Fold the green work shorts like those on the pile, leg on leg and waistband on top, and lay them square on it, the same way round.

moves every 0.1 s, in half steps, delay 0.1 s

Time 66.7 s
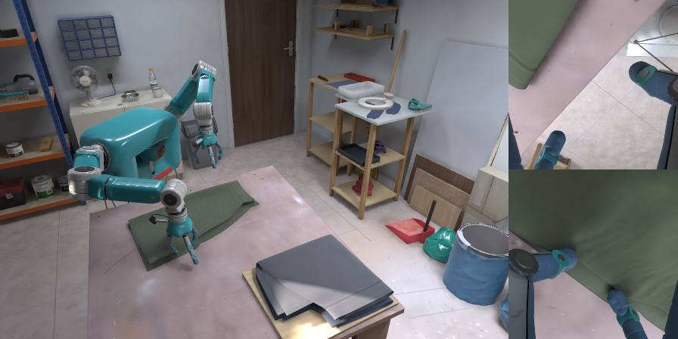C529 R434688463500600500582500557040t500474623i595500610m500527623r405500610e363631477 L446662572500600500407500464077t500546623i595500609m500455624r404500609e439588641

R503476501t500495500m500505500 L496502500500494500500t500499500m500501500
R506454504500502500500t500484500m500515500 L492506497501488502500t500495500i500500499m500507499r501500501
R511448506502504499500t500481500m500518500 L489510496501486502500t500499500i501500499m500501500r500500499
R515458509502506499500t500488500m500513500 L488510497500486500500i502500498
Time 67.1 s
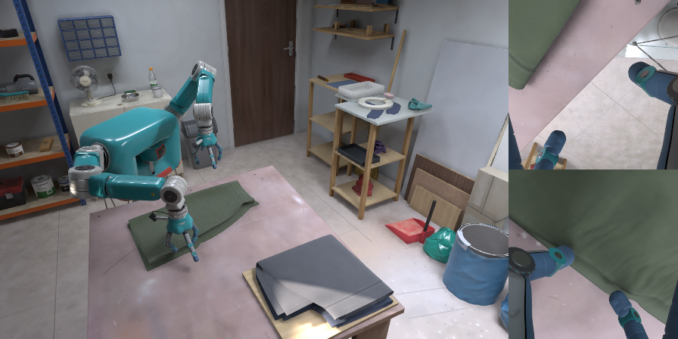C529 R435684464500600500582500557051t500468623i595500610m500532623r405500610e364629478 L446663572500600500408500461074t500544623i595500610m500456623r404500609e438588641

R522474514500506500500 L487510495500486500500i502500498
R525488526m500502500 L487510491500488500500i503500497r497500497
R530496537500504500500 L488512488500490500500r497500497
R534500546500504500500 L489512485500490500500
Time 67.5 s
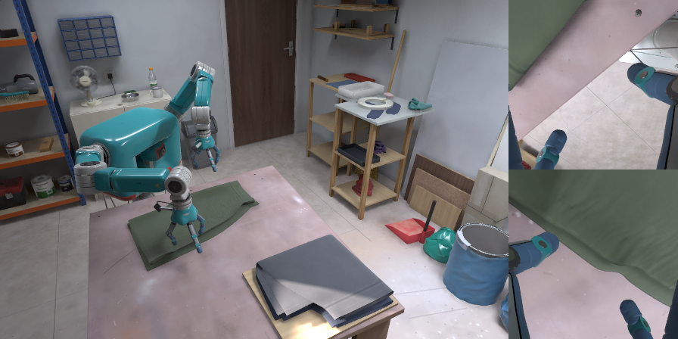C529 R440678468500600500584500554075t500456623i595500610m500544623r405500610e370628481 L443666570499600500413500451075t500544623i594500610m500456624r406500611e437589637

R536500556500504500500e530494522 L491510484500490500500
R536500560 L494508483499490498500
R533502558500502500500 L495506485499492498500
R528504551500502500500 L494506487500494500500
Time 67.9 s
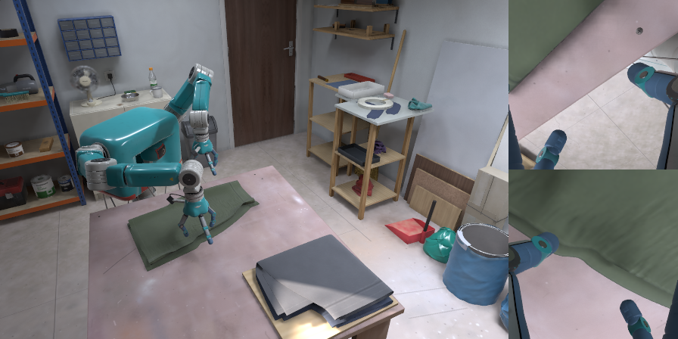C529 R448679479500600500586500551075t500456623i595500610m500544623r405500610e377628486 L442669566500600500417500445075t500544623i594500610m500456624r407500611e435590633

R517500532 L497502493
L498498496500498500500
hold
hold
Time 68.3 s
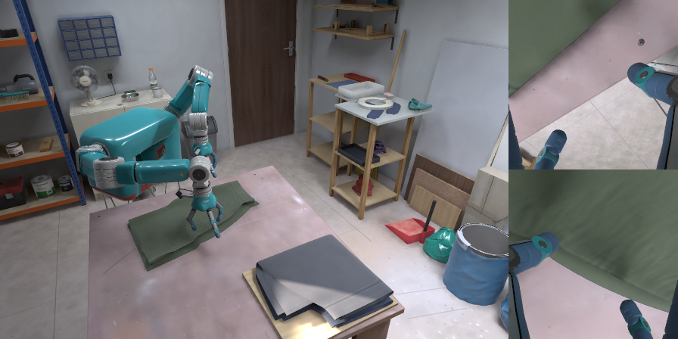C529 R451680485500600500586500551075t500456623i595500610m500544623r405500610e379628487 L441670565500600500418500443075t500544623i594500610m500456624r407500611e435591632

L499498503
hold
R501498502 B500500499
R502498505 L497496499 B500500496
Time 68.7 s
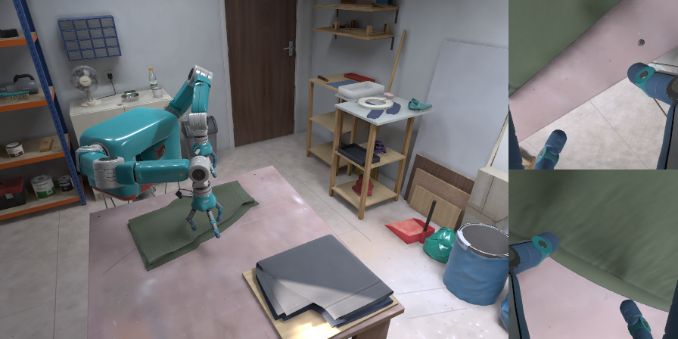C529 R451680485500600500586500551075t500456623i595500610m500544623r405500610e379628487 L441670565500600500418500443075t500544623i594500610m500456624r407500611e435591632

R504496509 L496496495500502500500 B501500492
R504496509499498498500 L491498491 B501500486
R506496508 L488498488500504500500 B501500481
R508496512500496500500 L488496488 B502499479
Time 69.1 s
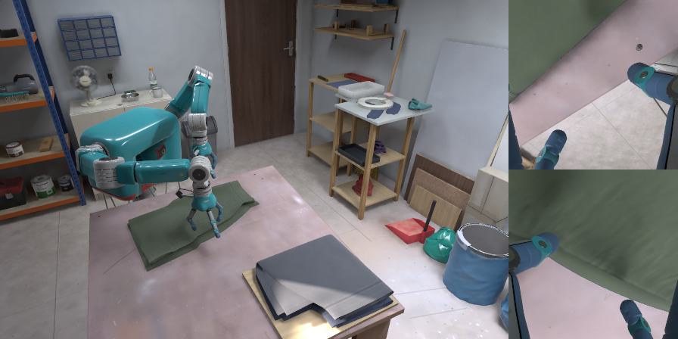C529 R451680485500600500587500550075t500456623i595500610m500544623r405500610e378628487 L441670563500600501417500445075t500544623i594500610m500456624r407500611e436591630

R517496519500494500500 L492496488498504501500 B502498479
R525498522500494500500 L494498492 B502497478
R527498525500492500500 L494498496 B502496478
R528496527500492500500 L495496498 B502495480
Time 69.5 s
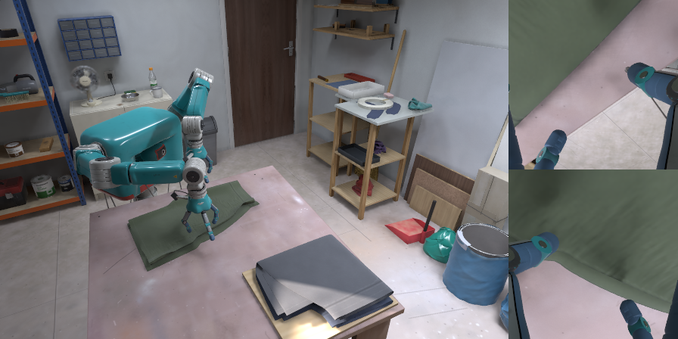C529 R447680482500600500588500547075t500456623i595500610m500544623r405500610e375628489 L436670555499600500412499452075t500544623i594500610m500456624r407500611e437593623

R530498528500492500500 B501494482
R529496526500492500500 B501493484
R526496523500494500500 L499496503499498498500 B501493486
R523498518499494498500 L502498504 B501492491
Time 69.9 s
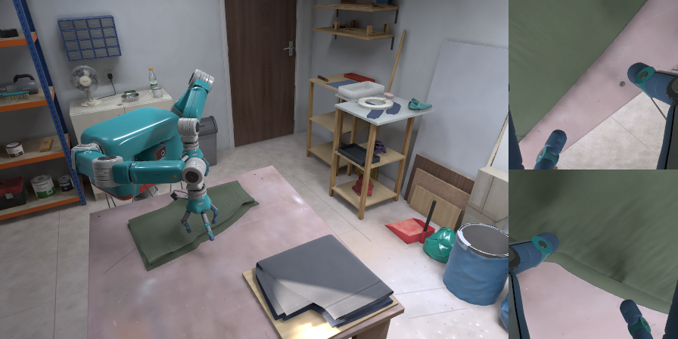C529 R447680482500600500588500548075t500456623i595500610m500544623r405500610e376630493 L433670550499600500409499457075t500544623i594500610m500456624r407500611e438593618

R521498517499494498500 L505498506500496500500 B500491496
R517496514500496500500 L506496508
R512496512500496500500 L504496509500496500500
R509498509 L503498507
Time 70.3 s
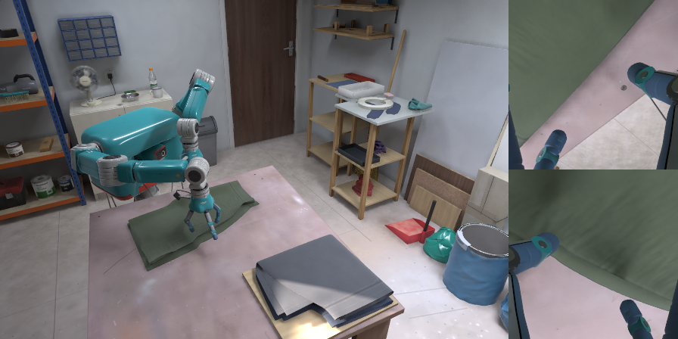C529 R450680483500600500587500549075t500456623i595500610m500544623r405500610e379631497 L434670549500600500410500457075t500544623i594500610m500456624r407500611e439592617

R503496503
R501496502
hold
hold
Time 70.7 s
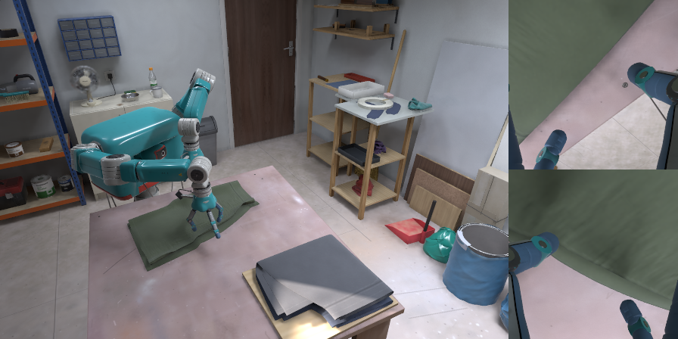C529 R452680484500600500586500550075t500456623i595500610m500544623r405500610e381631498 L434670550500600500410500456075t500544623i594500610m500456624r407500611e440592618

B500500500
Le516510502
Le537526503
Le548536505
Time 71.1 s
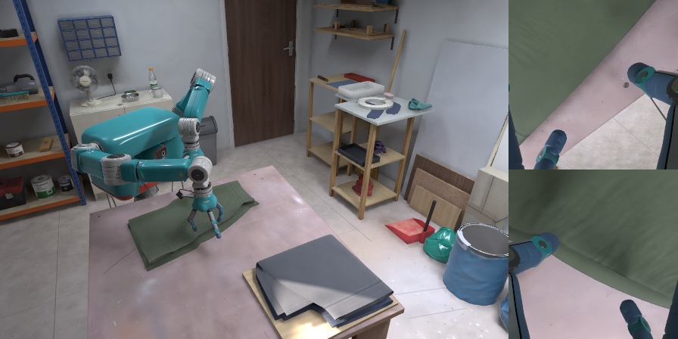C529 R452680484500600500586500550075t500456623i595500610m500544623r405500610e381631498 L435670549500600500410500456075t500544623i594500610m500456624r407500611e444594618

L497496503e547540503
Le547546501
Le543550498
Le540554497
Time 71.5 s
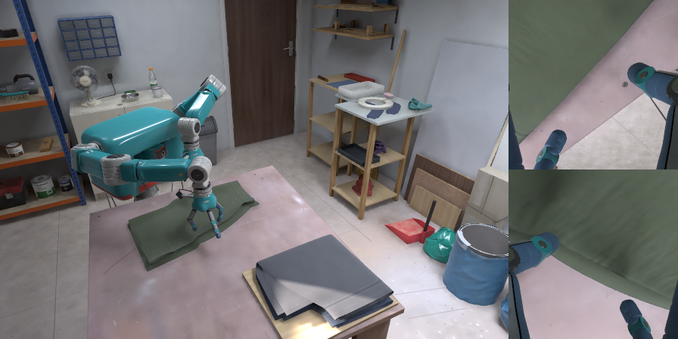C529 R452680484500600500586500550075t500456623i595500610m500544623r405500610e381631498 L435670550500600500410500456075t500544623i594500610m500456624r407500611e451601619

Le535554495
Le532558494
L496500495e521554488
L490506487500498500500
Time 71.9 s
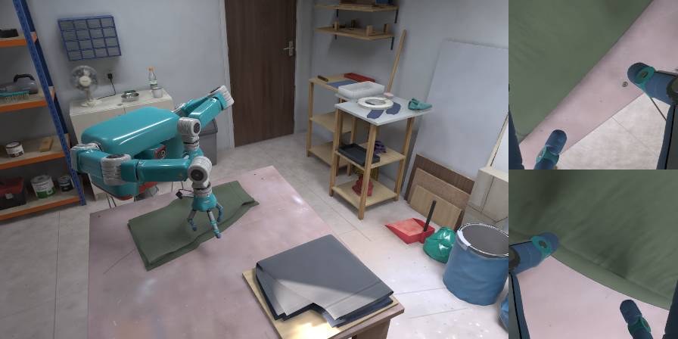C529 R452680484500600500586500550075t500456623i595500610m500544623r405500610e381631498 L435670550500600500410500456075t500544623i594500610m500456624r407500611e460615617

L481510478
R496494502 L478514470500496500500
L475518465500496500500
L474520461500496500500
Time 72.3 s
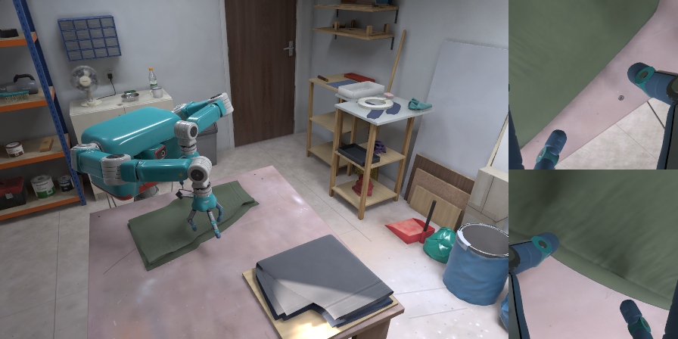C529 R452680485500600500586500550075t500456623i595500610m500544623r405500610e380631498 L431673545500600500411500454075t500544623i594500610m500456624r407500611e456618611

L472520462500496500500
L473520464499496498500
R497496503 L476518467499496498500
L479514472500496500500
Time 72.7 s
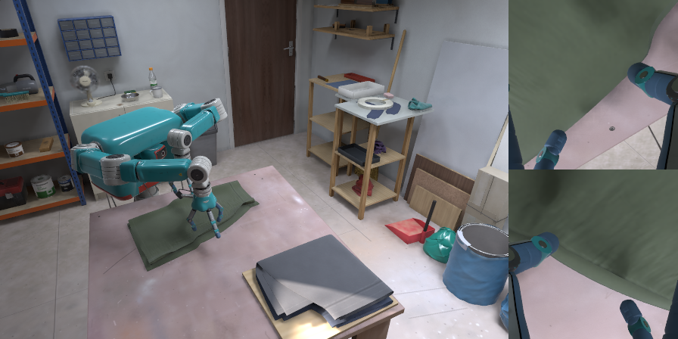C529 R452680485500600500586500550075t500456623i595500610m500544623r405500610e380631498 L426677537500600500412500452075t500544623i594500610m500456624r407500611e450621605

L485508481
hold
hold
hold
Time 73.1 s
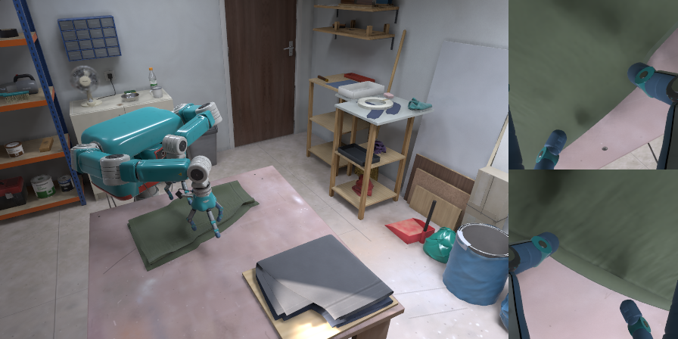C529 R451680485500600500586500550075t500456623i595500610m500544623r405500610e380631497 L423680533500600500413500450075t500544623i594500610m500456624r407500611e446623601

R497504503 L499504503
R494512505498500501500 L497512503
R493520508 L495520504498498501500
R493522508 L496520506
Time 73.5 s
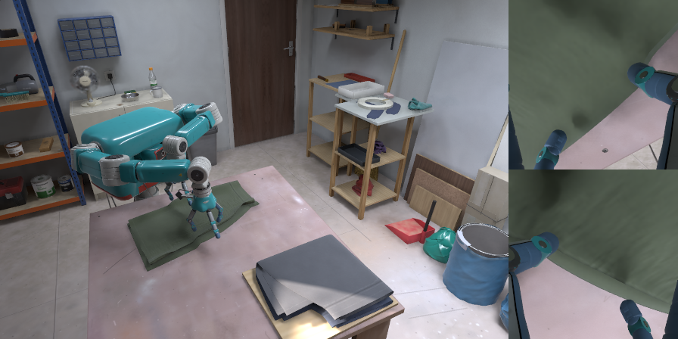C529 R451681485500600500586500551075t500456623i595500610m500544623r405500610e380631497 L423681533500600500413500450075t500544623i594500610m500456624r407500611e446624601

R494520507 L496518506
R496514506 L495514504499500498500
R495506504 L497508503
L499502503
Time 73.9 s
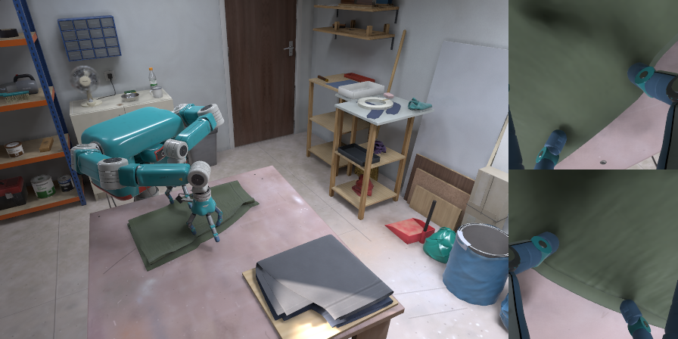C529 R450686487500600499586500550075t500456623i595500610m500544623r405500610e378633495 L423686534500600499414500449075t500544623i594500610m500456624r407500611e448626602

hold
hold
hold
R498500501 L498500501
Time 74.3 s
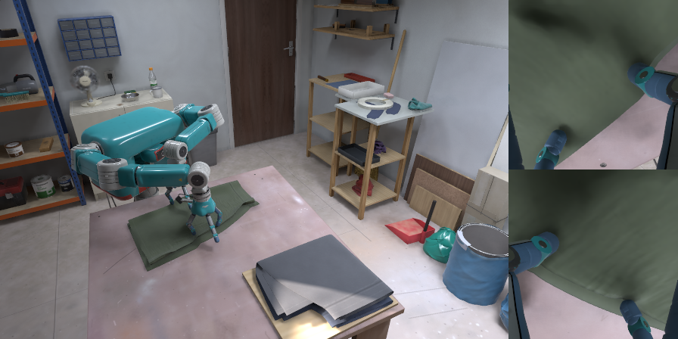C529 R450686487500600499586500550075t500456623i595500610m500544623r405500610e378633495 L423686534500600499414500449075t500544623i594500610m500456624r407500611e448626602

R498504501 L498504501
R498506501 L498506501
R501504502m500501500 L498504501
R501504502 L498504501
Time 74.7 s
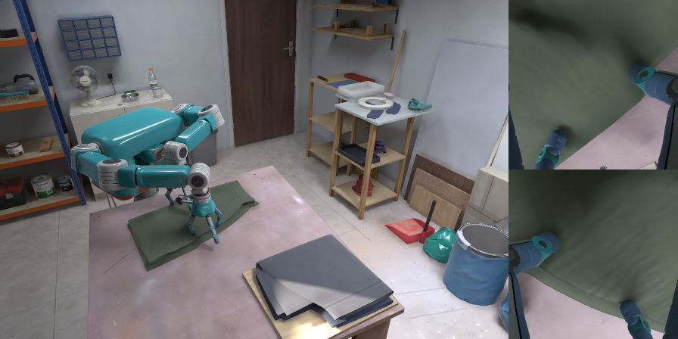C529 R450687487500600500586500550075t500456623i595500610m500544623r405500610e378634495 L423687534500600499414500449075t500544623i594500610m500456624r407500611e448627602

R498504501 L498506501
R498506501 L498506501
R498506501 L498506501
hold
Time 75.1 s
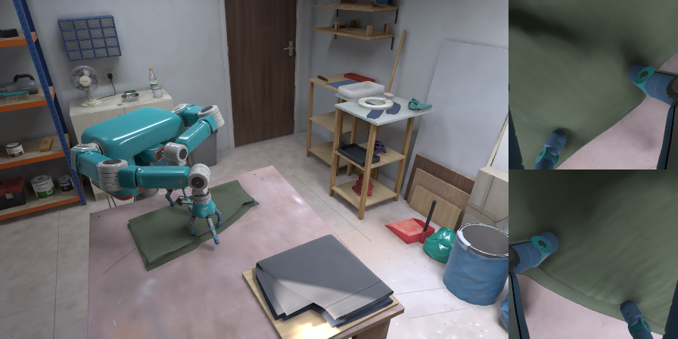C529 R450688487500600499586500550075t500456623i595500610m500544623r405500610e378634495 L423689534501600499414500449075t500544623i594500610m500456623r407500611e448627601

hold
hold
R498506501m500500501
hold
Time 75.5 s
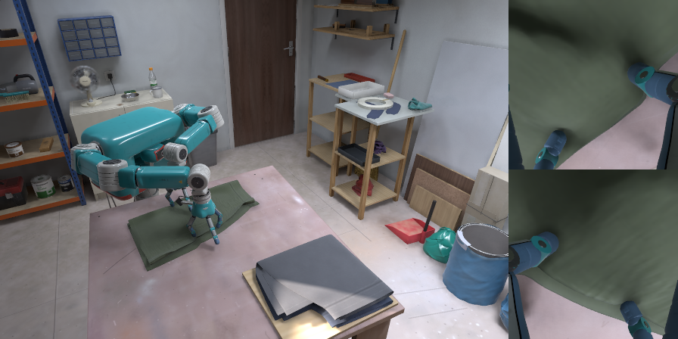C529 R450688487500600499586500550075t500455623i595500610m500544623r405500610e378634494 L423689534501600499414500449075t500544623i594500610m500456623r407500611e448627601

hold
Rt500505500m500495500 Lt500495500i502500498m500505500r497500497
L498504501
Lt500495500
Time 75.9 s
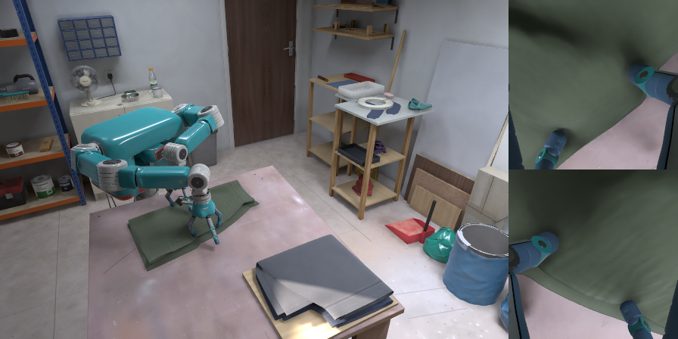C529 R450688487500600499586500550075t500456623i595500610m500544623r405500610e378634494 L423689534501600499414500449074t500544623i594500610m500456623r407500611e448627601

Rt500505500m500495500 Lt500495500m500505500
L498506501t500495500
Rt500505500 Lt500495500m500500501
Rt500505500m500495500 L500504500t500495500
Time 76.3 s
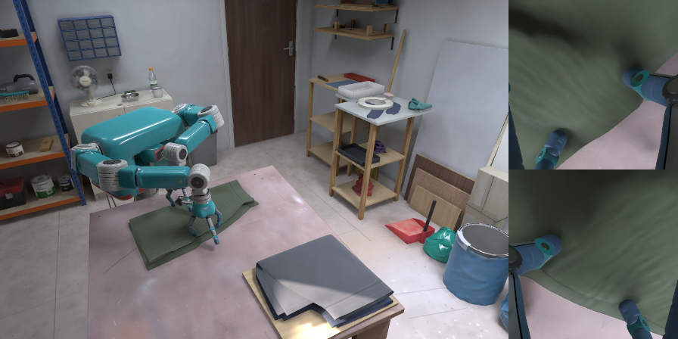C529 R450688487500600499586500550070t500459623i595500610m500542623r405500610e378634494 L423689534501600499414500449070t500540623i594500611m500457623r407500612e448627601

R500504500t500505500 Lt500495500
Rt500505500 Lt500495500
R500506500t500505500m500500501 Lt500494500
R498506501t500505500m500501500
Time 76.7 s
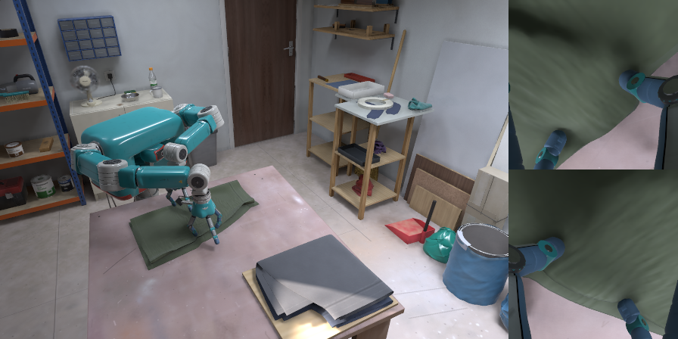C529 R450688487500600499586500550066t500461623i595500610m500540623r405500610e378635495 L423689534501600499414500449066t500536623i594500611m500456623r407500612e448627601

Rt500505500 Lt500494500
Rt500505500 Lt500494500
Rt500505500 Lt500494500
Rt500505500 L501504502t500493499
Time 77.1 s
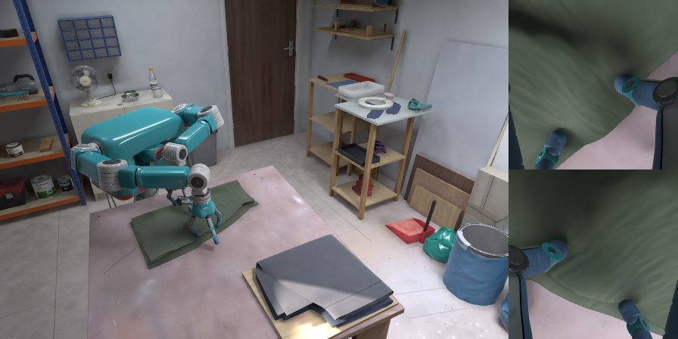C529 R450688487500600499586501550063t500465623i595500610m500542623r405500610e378634494 L422689534501600499414500449062t500531624i594500611m500456623r407500612e448627601

Rt500506500 Lt500493499
Lt500493499
Rt500506500 Lt500494500
Rt500513495i500500499m500481496r500500499 Lt500495500
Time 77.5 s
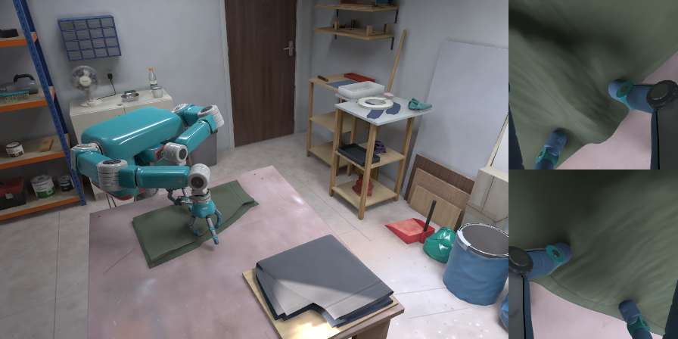C529 R450688487500600499586501550061t500468624i595500610m500542623r405500610e378634494 L422689534501600499414500450056t500525623i594500611m500456623r407500612e448627601

Rt500525488i498500502m500462486r502500502 L500506500t500495500
Rt500532480i495500504m500452474r505500504 Lt500494500
Rt500526485i495500504m500463478r505500504 L501504502t500494500
R500498500t500516493i495500504m500480489r506500504 Lt500494500
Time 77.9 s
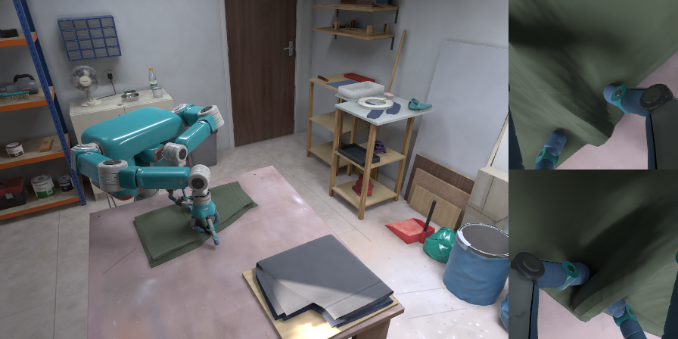C529 R450689487500600499586501550006t500492613i592500612m500511613r408500612e378635494 L422689534501600499414500449051t500520624i594500611m500456623r407500612e448627601

R500500500i495500504m500482491r505500504 Lt500494499
R500504500t500516491m500479488r505500504 Lt500493499
Rt500520487m500475483r505500503
Rt500522486m500474482r502500501 Lt500494500
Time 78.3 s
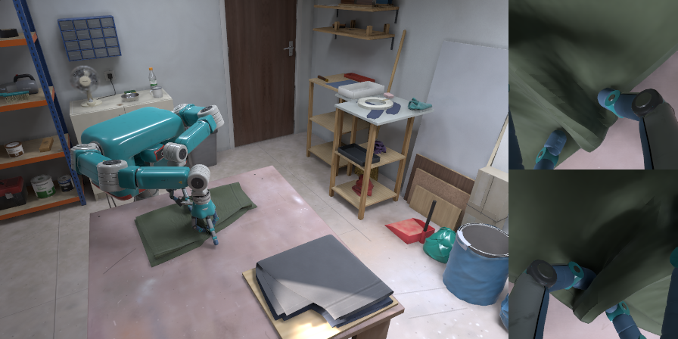C529 R450689487500600499586500550001t500494617i587500616m500509614r414500617e378635494 L422689534501600499414500449045t500514623i594500611m500456623r407500612e448627601

Rt500523484i498500501m500473480 Lt500495500
Rt500525482m500471477 Lt500494500
Rt500525481m500470476 L501506502t500494500
Rt500525480i497500502m500469474 Lt500494500
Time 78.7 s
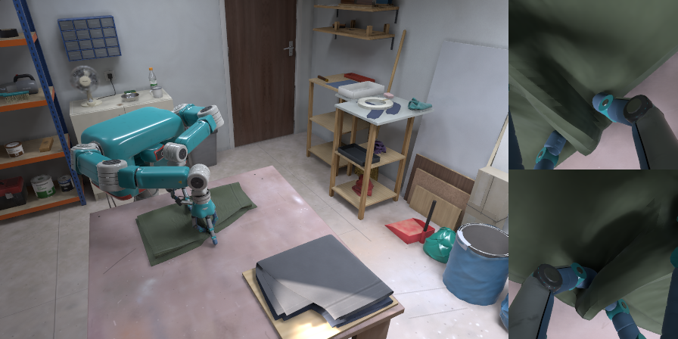C529 R450688487500600499586500550001t500496619i585500618m500510617r420500620e378635494 L422689534501600499414500450039t500508624i594500610m500456623r407500612e448627601

R501506502t500525479i496500502m500467473 Lt500494499
Rt500525478m500467471 Lt500492495m500512498r497500497
Lt500481486i499500500m500532491r499500499
R500506500i497500502m500466470 L500504500t500474475i497500503m500547478r502500501
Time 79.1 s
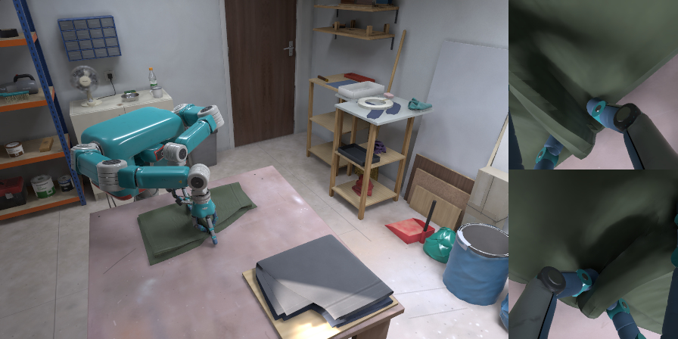C529 R450688487500600499586500550001t500497620i582500619m500512619r420500620e378635494 L423689534501600499414500450031t500501623i594500610m500457623r407500612e448627601

Ri496500502 Lt500476478i495500504m500544476r504500503
L498502501t500480483i495500504m500534480r504500503
Ri498500501 Lt500481484i495500504r503500502
Ri498500501 L498504501i495500503m500535479
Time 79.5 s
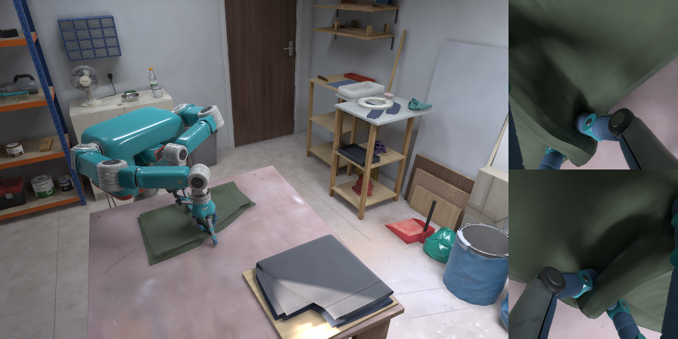C529 R450688487500600500586500550001t500497620i579500621m500512619r420500620e378635494 L423689534501600499414500450002t500489616i590500614m500473620r414500617e448628601

Lt500482482i496500503m500537478
R500506500 L501506502t500482481m500537477r499500499
Li496500502
Li498500501
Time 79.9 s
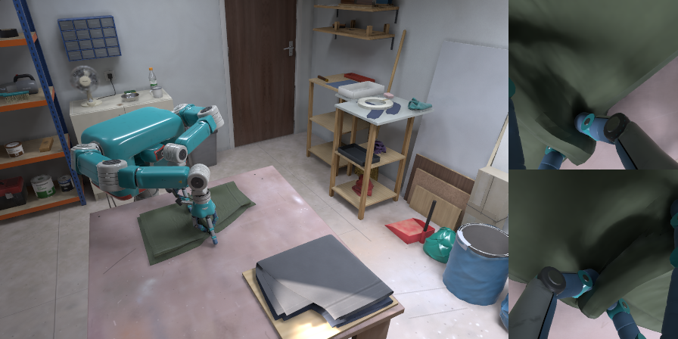C529 R450688487500600500586500550001t500497620i579500621m500512619r420500620e378635494 L423689534501600499414500450002t500489616i586500617m500473620r418500620e448628601

hold
Li496500502
hold
hold
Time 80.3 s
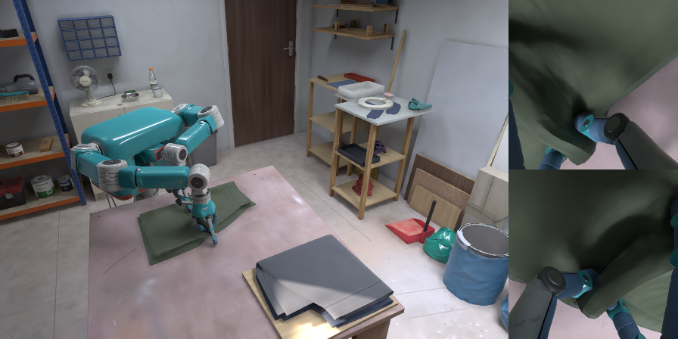C529 R450688487500600500586500550001t500497620i579500621m500512619r420500620e378635494 L423689534501600499414500450002t500488616i584500618m500473620r420500620e448628601

Li496500502
L499504503i496500502
Li496500502
Li496500502
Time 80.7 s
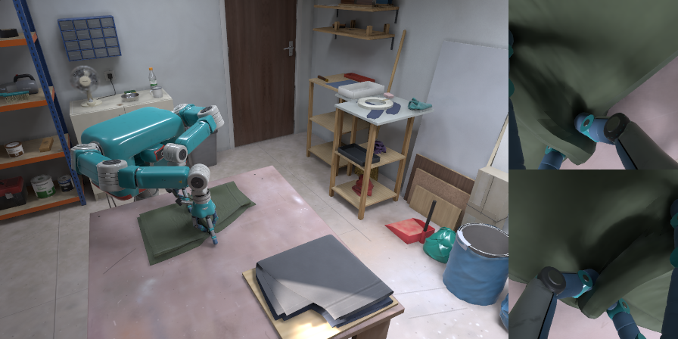C529 R450688487500600500586500550001t500497620i579500621m500512619r420500620e378635494 L423689534501600499414500450002t500488616i579500620m500473620r420500620e448627601

L499506503
hold
Li497500501
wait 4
R500500500 L498500501
R500488500e502512499 L498488501e503494501
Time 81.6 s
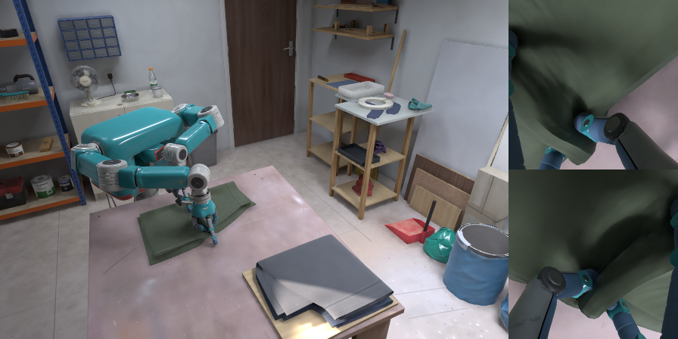C529 R450688487500600500586500550001t500497620i579500621m500512619r420500620e378635494 L423689534501600499414500450002t500488616i577500621m500473620r420500620e448627601

R500470500e501510502 L499472503e501480502
R498452501e502494505 L499454503e500464504
R498442501i499500500e504480509 L499442503m500537476e496458502
R498442501e504476509 L498442501e497458503
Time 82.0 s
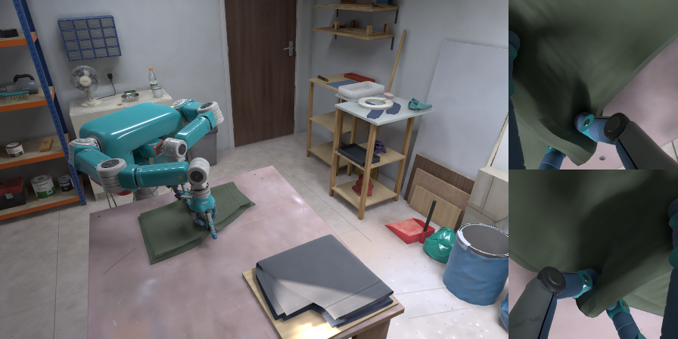C529 R450679487500600500586500551001t500497620i577500621m500512619r420500620e378633495 L423680534501600499414500450002t500489616i576500621m500473620r420500620e447621602

R498450501i498500500e504476509 L498450501e496460502
R499454503e504476509 L500454500e496462502
R500458500e504476509 L501458502e498464501
R500462500e504478509 L499462503e498468501
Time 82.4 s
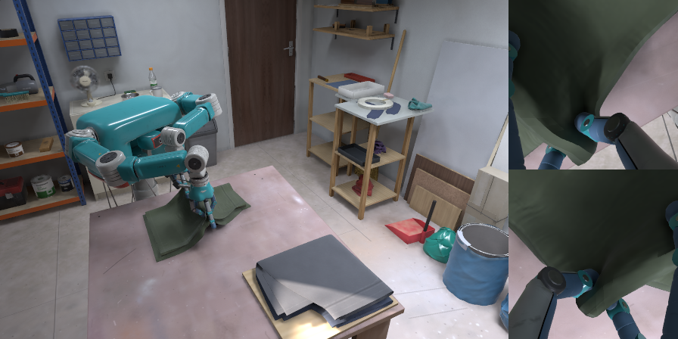C529 R450671487500600500586500550001t500497620i575500621m500512619r420500620e379629497 L423672534500600499414500449002t500489616i576500621m500473620r420500620e446614602

R498466501e503482507 L498466501e498472501
R498470501e503486507 L498470501e500474500
R498482501e504494509 L498480501e500480500
Re502500505
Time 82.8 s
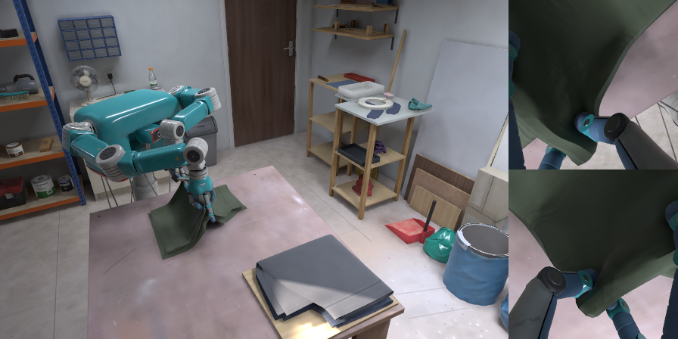C529 R450664487500600500586500550001t500497620i575500621m500512619r420500620e380625499 L423665534500600499414500449002t500489616i576500621m500473620r420500620e446608602

hold
hold
hold
hold
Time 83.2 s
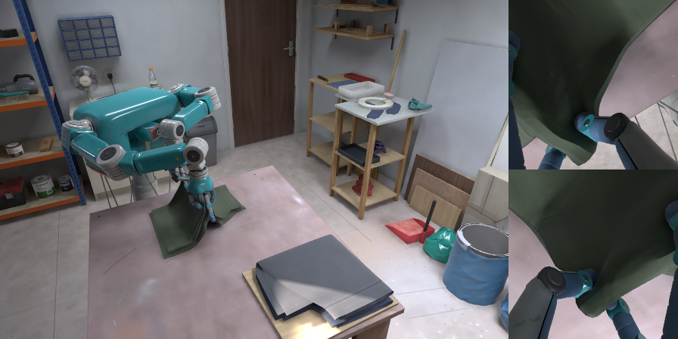C529 R450665486500600500586501550001t500497620i575500621m500512619r420500620e380625499 L423665534500600499414500450002t500489616i576500621m500473620r420500620e446607602

hold
hold
hold
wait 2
R498492501 L498494501
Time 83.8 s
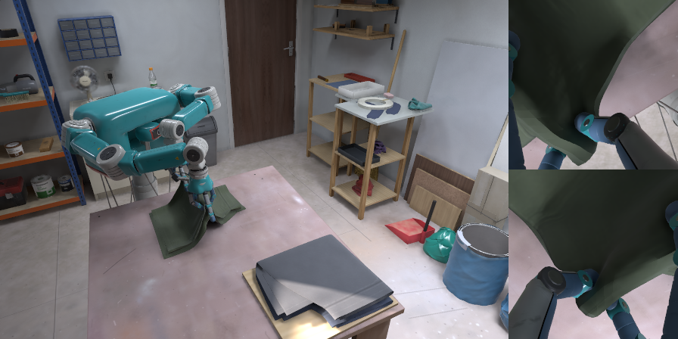C529 R450664487500600500586501550001t500497620i575500621m500512619r420500620e380625499 L423665534500600499414500450002t500489616i576500621m500473620r420500620e446607602

R498484501e502496504 L498486501e500492500
R499472503e503488507 L496474502e498480501
R499464503e503476507 L497464503e498470501
R498456501e503468507 L499456503e498466501
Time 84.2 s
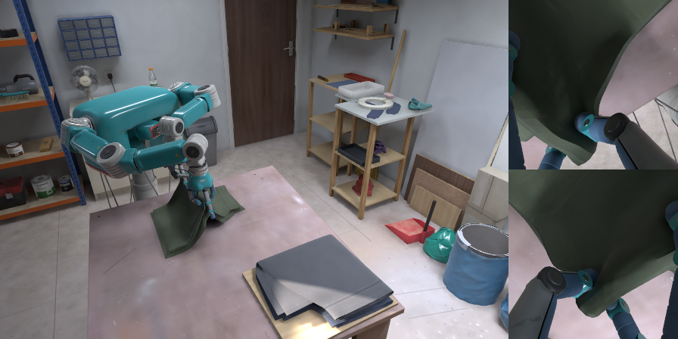C529 R450660487500600500586501550001t500497620i575500621m500512619r420500620e381622500 L423661534500600499414500450002t500489616i576500621m500473620r420500620e446603602

R498452501e503464507 L498454501e498462501
R498456501e501464506 L498456501e498462501
R498458501e500464504 L498458501e498462501
R498458501e502464504 L498458501e498462501
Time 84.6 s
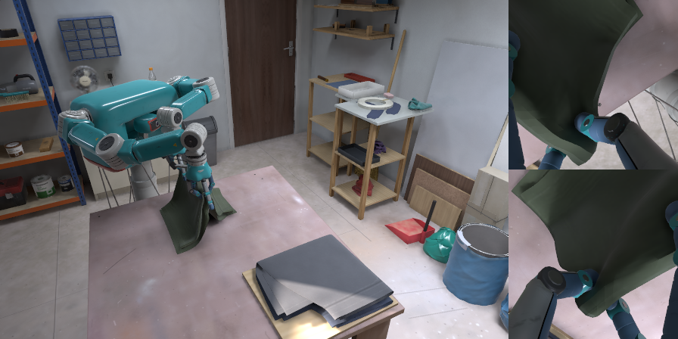C529 R450652487500600500586501551001t500497620i575500621m500512619r419500620e381616502 L423653534500600499414500450002t500489616i576500621m500473620r419500620e445596603

R498460501e502466504 L499460503e500462500
R499458503e502464504 L499458503e500462500
R499460503e502466504 L498462501e500466500
R498458501e502464504 L498460501e498464501
